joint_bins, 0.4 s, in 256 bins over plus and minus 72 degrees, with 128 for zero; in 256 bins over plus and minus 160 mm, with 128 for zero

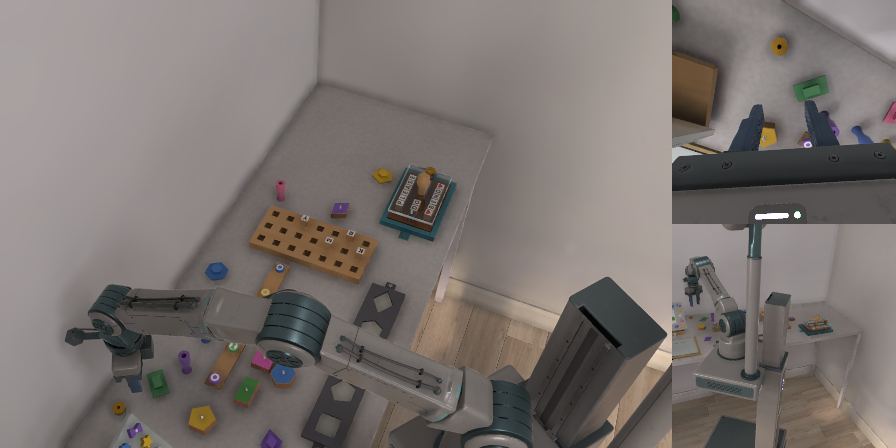R joints 39 57 -13 61 12 63 -30, 524 -476 132, -1 0 -100, -38 -92 0, 44. Torso joints 576. Base. Camera 612 301 1413, -37 -54 -75, -85 52 5

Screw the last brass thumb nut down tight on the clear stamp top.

126 143 127 112 130 130 141 102 128 128 128 128
